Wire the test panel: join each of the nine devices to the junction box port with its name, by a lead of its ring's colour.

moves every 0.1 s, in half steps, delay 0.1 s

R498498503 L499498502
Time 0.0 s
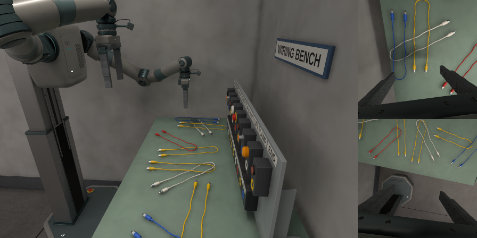C522 R434544462500600500495500400128e394490388 L506612588500600500495500400128e435573626

B501497500
B505490498
B510479497
L499498494 B514468496
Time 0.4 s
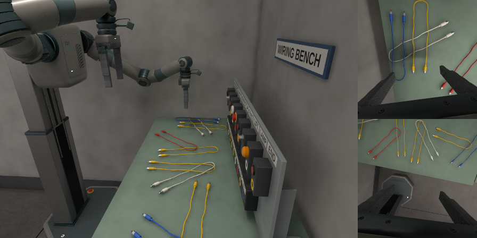C522 R435544459500600499494499400128e395490384 L508612584500600500494500400128e438573621

R502504487 B518459494
B522452492
B524447492
B526443492
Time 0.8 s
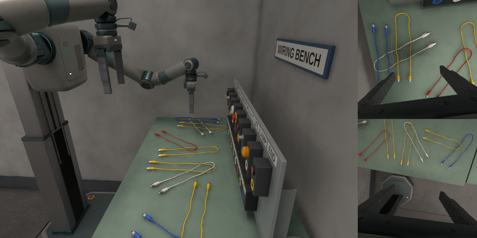C522 R442544434500600500492500400128e399490361 L517612558500600500492500400128e447573598

B527441492
B527440491
B525442491
B524446492
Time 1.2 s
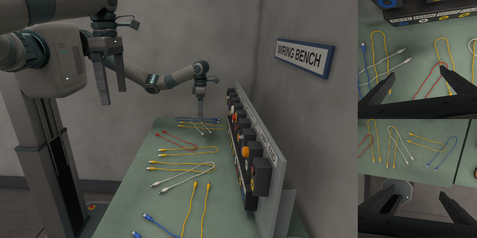C522 R449545404500600500490500401128e405490333 L527612527500600500490500401128e458573569

B522452493
B519459494
B515467495
B510477496
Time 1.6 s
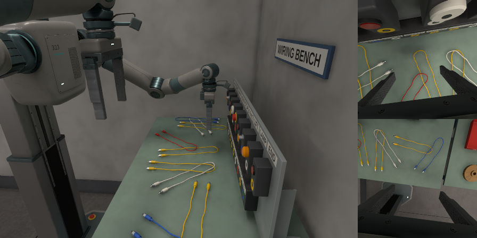C522 R454545383500600500488500401128e408489313 L534612504500600501488501401128e466573548

B505487498
hold
hold
hold
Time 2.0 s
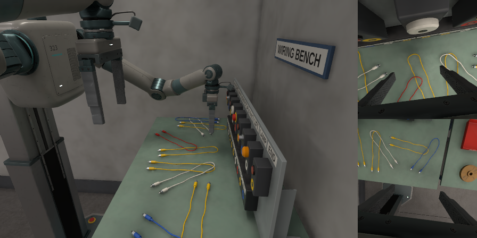C522 R454544380500600500487500401128e409489310 L535612501500600500487500401128e467573544

hold
hold
hold
hold
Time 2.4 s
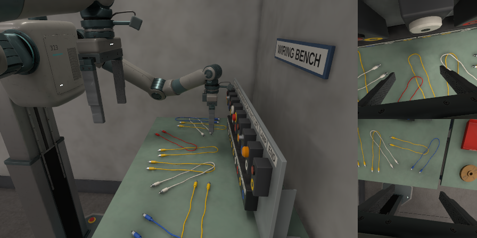C522 R454544379500600500487500401128e408490309 L535612500500600500487500401128e467573543

hold
hold
hold
hold
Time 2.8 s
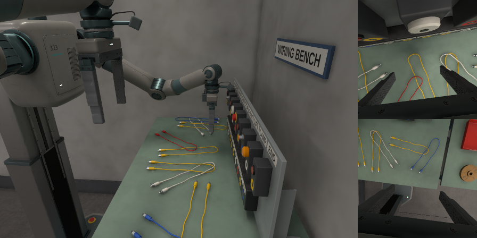C522 R454544380500600500487500401128e408490309 L535612500500600500488500401128e467573544

hold
hold
L501498503
L506496509500498493500
L515496514500494486500e498498518
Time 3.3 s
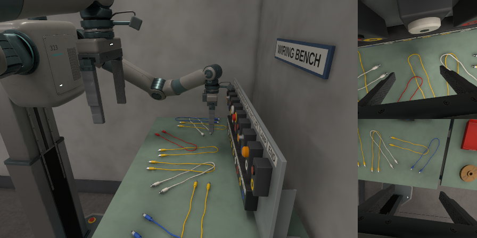C522 R454544380500600500487500401128e408490309 L536612501501600500488501401128e467573544

L525494521500492478500e495496533
L536490526499490473500e492494545
L544484531497488465500e489494557
L546478532496486459500e483492570
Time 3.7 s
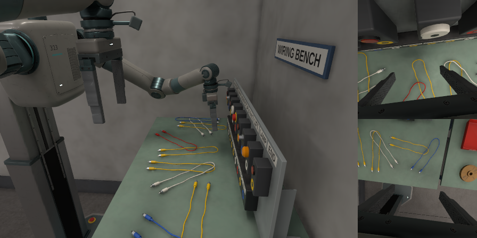C522 R454544380500600500487500401128e408490309 L541611504516599501494502400128e466573551

L545470529493488452500e478490581
L540464526489490450500e471488589
L531460525485494450500e466484597
L518458535487496454500e458478604
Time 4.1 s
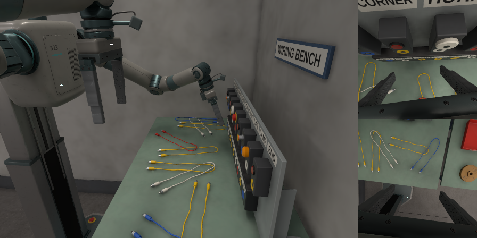C522 R454544380500600500487500401128e408490309 L549606509543590498500498400128e461571566

L506460554492498457500e454474608
L494464568496500462500e448468609
L484466576497500465500e441464609
L474466574496504469500e437456607
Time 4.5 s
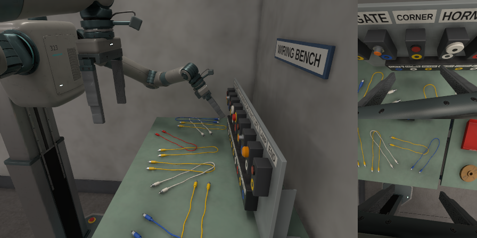C522 R454544380500600500487500401128e408490309 L549599519564577496500494400128e452566585

L464466567497506472500e436450602
L453468558496508476500e436446594
L446468546497510479500e436444587
L440470537498512482500e437444578
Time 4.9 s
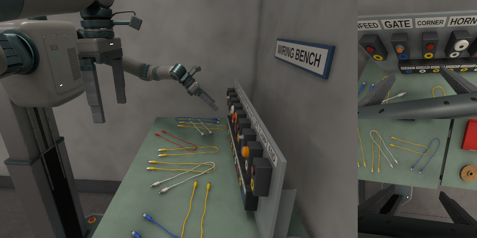C522 R454544380500600500487500401128e408490309 L542594530575566492495493400128e440557603

L438474529495512485500e440444571
L437478523496512488500e444444561
L441480521497512491500e447450552
L448482528502510494500e453454543
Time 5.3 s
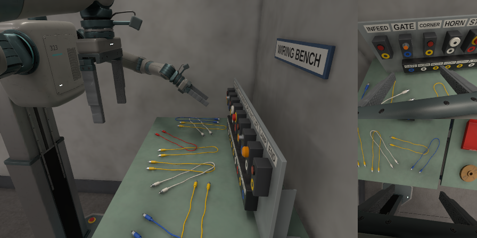C522 R454544380500600500487500401128e409490309 L532590534579560485488491401128e430547614

L464484541506504494500e463456535
L480484553510500495500e471462526
L490488556512496496500
L497490546512496496500
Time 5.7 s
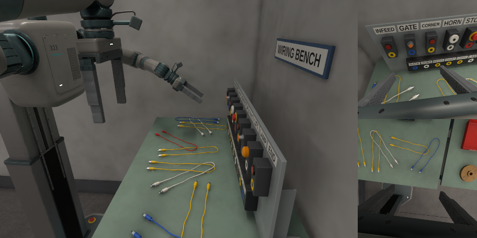C522 R454544380500600500487500401128e409490309 L527587542581558487486497401128e424540620

hold
L498496511
hold
hold
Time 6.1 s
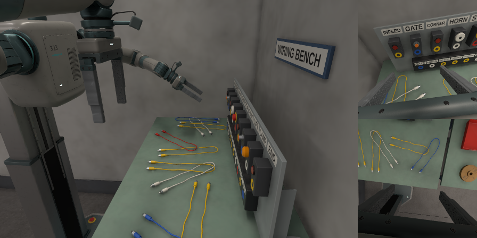C522 R454544380500600500487500401128e409490309 L527587546581557490487500401128e422539621

hold
hold
hold
L496496499
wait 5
R497500505502502501500
R495504511505506503500
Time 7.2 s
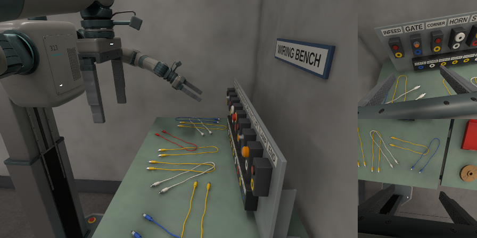C522 R454544380500600500487500401128e409490309 L527587546581557490487500401128e422539621

R494506520509510504500
R494510527513516506500 L498498499
R493512536516520508500e507498504
R492514545518526512500
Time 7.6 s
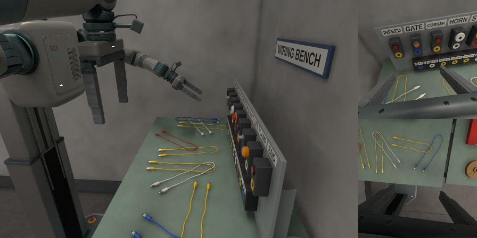C522 R453546384497600507479506402128e409491310 L527587545581557490487500401128e422539621

R491514554522530514500
R493514562524536518500e514506504
R493514569526542522500e516506505
R494512575529548526500e514506504
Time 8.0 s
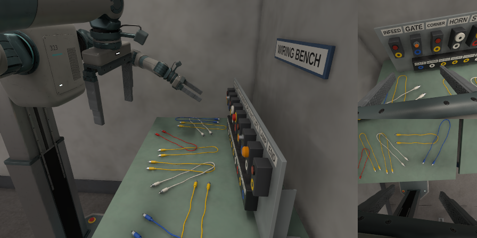C522 R453549395489597522459515410128e411491310 L527587545581557490487500401128e422539621

R495510580531554530500e514510504
R499506585533560533500e512514503
R504502589532564540500e515514503
R513498590533570545500e519514508
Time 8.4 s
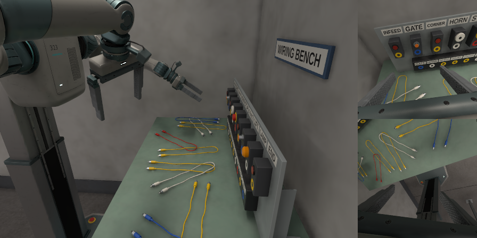C522 R453550409482588544428518433128e414493311 L527587545581557490487500401128e422539621

R522494591534574551500e519514508
R533490588532578557500e521514509
R543488585532582561500e521516509
R556488579533586567500e519520508
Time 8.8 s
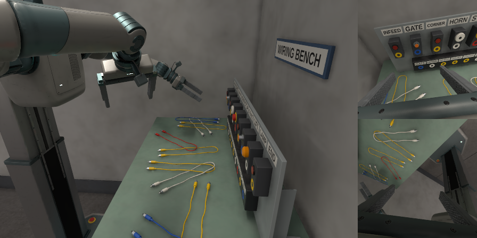C522 R458549425481572567403498475128e417495313 L527587545581557490487500401128e422539621

R569488574532590571500e521524509
R582490568534592577500e522524510
R593492558534592579500
R602494549539592580500
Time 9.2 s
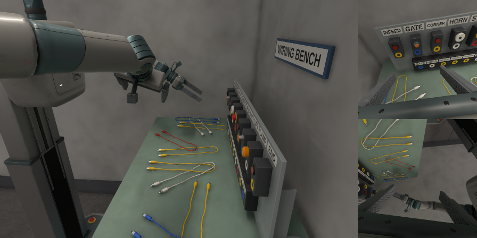C522 R471548437495551586413456522128e421498314 L527587545581557490487500401128e422539621

R608494539540590581500
R608494532541588579500
R606496524545584577500
R603496514547582574500
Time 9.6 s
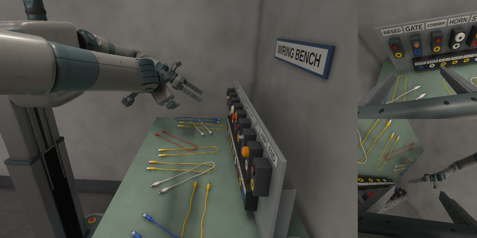C522 R490547443522534592463416540128e425502316 L527587545581557490487500401128e422539621

R597498506550578570500
R590500497551576569500e521550511
R584506485553574565500e520548513
R575508477555572562500e519548515
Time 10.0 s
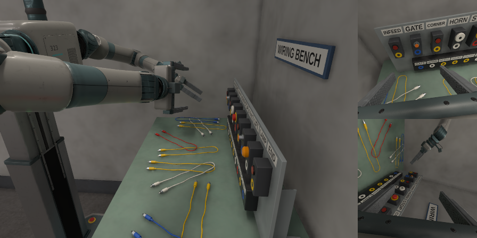C522 R507548444551523583517403517128e428510318 L527587546581557490487500401128e422539621

R566516469556570560500
R558526459554568559500e516548515
R547538450554566557500e513546513
R539546444552566553500e513544513
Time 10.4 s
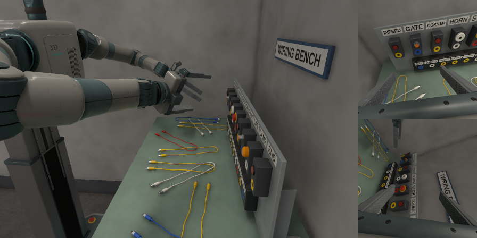C522 R518552438573522564549417473128e431518320 L527587546581557490487500401128e422538621

R529550440551566550500e513546516
R519556438548564548500e512544515
R508560436545562544500e508544513
R499560435543560540500e506544513
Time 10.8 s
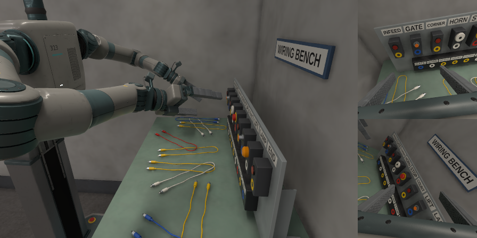C522 R522562427586530541551446432128e432526322 L527587546581557490487500401128e422539621

R489560436539558535500e506540513
R483558439537556531500e506536513
R476558441532552528500e506532513
R473554447529550526500e505530510
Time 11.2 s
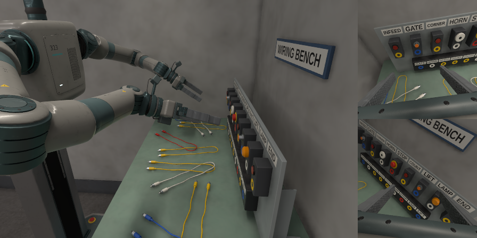C522 R520572417589540520532474409128e433532324 L527587546581557490487500401128e422538621

R469550449526546522500e504528512
R468544453523544520500
R469540456520540518500
R470534462516534515500
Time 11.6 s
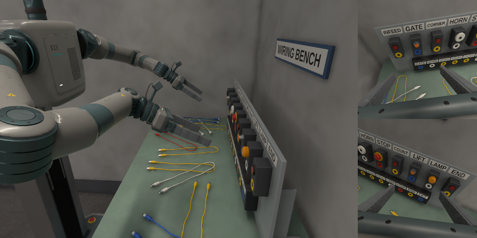C522 R515580408587550503509491401128e433537326 L527587546581557490487500401128e422539621

R470530466514530511500
R473524473511526509500e503514507
R476520478509522508500e505510508
R481514481506516506500e502506504
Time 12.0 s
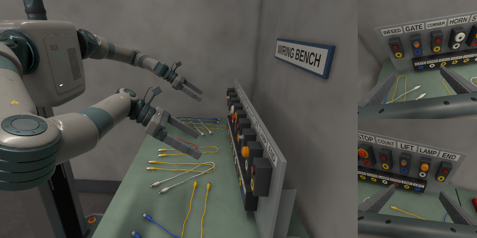C522 R511585403583556493493498400128e433540327 L527587546581557490487500401128e422538621

R485510486505512503500e501506503
hold
hold
hold
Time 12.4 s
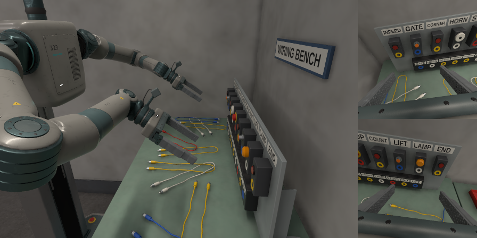C522 R509587402581557490487500401128e433541327 L527587546581557490487500401128e422539621

hold
hold
R497498498
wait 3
R493488474500500500460 L489502469500504500460
R491480449501500503460 L478508438502508501460
R486470419501500510460 L468512413501522503460
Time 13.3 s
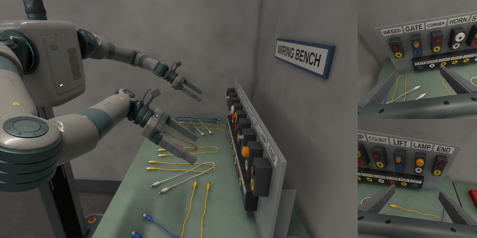C522 R509586400581557490487500401095e430539324 L527587543581557489486500401107e424541620

R482468403502500518460e431430434 L467512404501534506460
R482466393504500524464e422422433 L465512403501544506460
R480464392504498527500e415418436 L465516403501548506481
R480464392504498527500 L464518405503550507500
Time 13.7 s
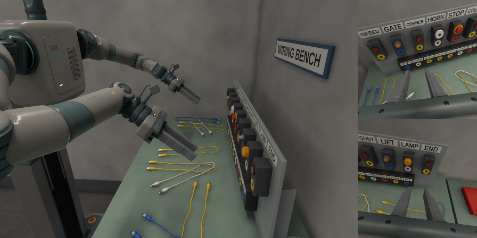C522 R507581383575566491488500401034e417527313 L521590527576560474467500406034e427543617

R480462392504498527500 L466516406503550507500
R480464392504500527500 L464516405503550507500
R480464394503500525500 L463518407504548505500
R481466404503500521500 L463518407504548505500
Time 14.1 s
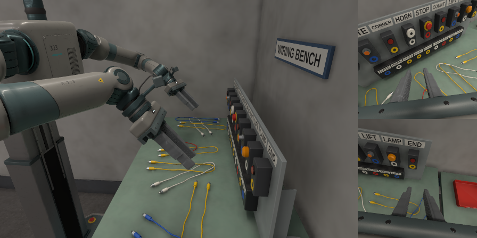C522 R503575365563577493489500401034e403517305 L516593511563563454441500419034e432543615

R485470421 L462518408504548505500e550498471
R488480449500500507500 L461520410504550505500e555494467
R494490477 L460520412504550505500e558494462
L461520413505548503500e563498455
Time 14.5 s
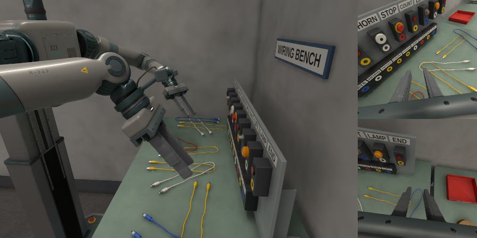C522 R501571352557582494489500401034e396514303 L509597495545566440420500440034e441543609

R500498500500500500500 L461520413505548503500
L461522413506548502500
L460522414506550502500
L459522416506550502500
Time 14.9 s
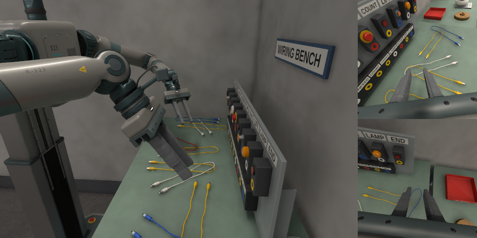C522 R502571351557582494489500401034e396514303 L503601480526569432406500465034e451544600

L461524417506548502500
L461526417506548502500
L461526417507548500500
L461526420507548500500
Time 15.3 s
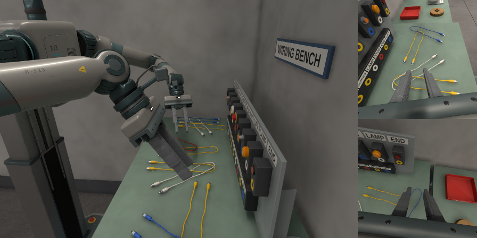C522 R501571351557582494489500401034e396514303 L497606465505572431400500493034e462546588

L460528422507548500500
L461530424507548500500
L461532424507548497500
L463532426507550497500e546516389
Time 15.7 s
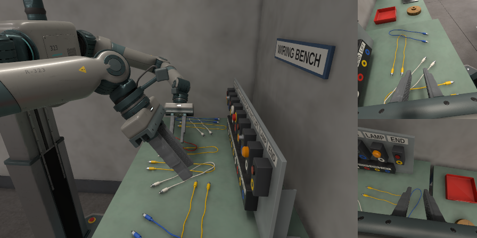C522 R501571351557582494489500401034e396514303 L491611451485575435402500522034e471549571

L464534427507548497500e542514384
L466536428507548497500e537514381
L466542430505548496500
L467546433505548496500
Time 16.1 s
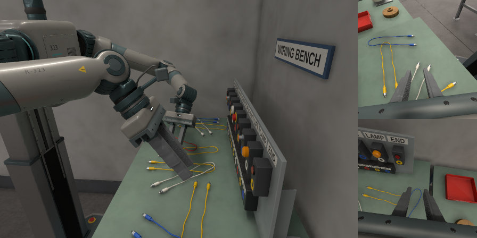C522 R501571351557582494489500401034e396514303 L485617438468577445413499549034e478552552

L469550437506548494500
L471556445504548493500
L474560452504544493500
L481560466503532495500
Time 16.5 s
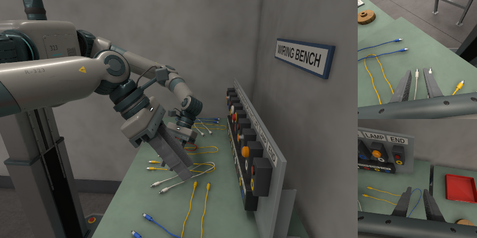C522 R501571351557582494489500401034e396514303 L480627427456580458431500572034e479556531

L488552478502518497500
L494534494501508498500
L496516499
hold
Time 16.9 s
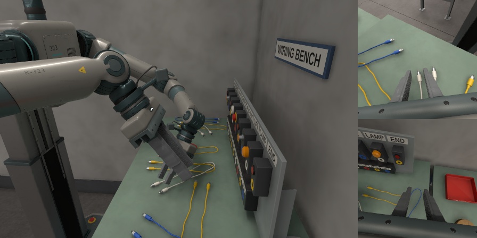C522 R501571351557582494489500401034e396514303 L478635423452581465440499580034e478559523

hold
hold
L499498502
hold
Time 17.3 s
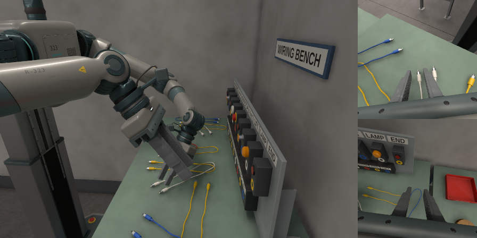C522 R501571351557582494489500401034e396514303 L478635423453581465440500580034e478559523

L499498504
R497496505
L499498504
hold
R498498503
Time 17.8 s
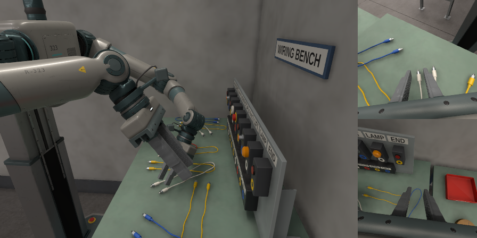C522 R501571351557582494489500401034e396514303 L478635424453581465440500580034e478559523

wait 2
L498520503e497504491
L498540506
L498550506
L499546504
